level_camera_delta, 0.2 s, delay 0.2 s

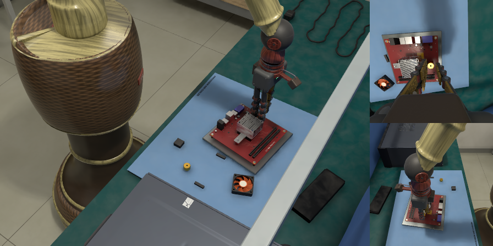R 229 909 833, 0 100 0, 68 0 73, 25. Camera 997, 0 76 65, 100 0 0

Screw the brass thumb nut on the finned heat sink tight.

R499502500501549500490
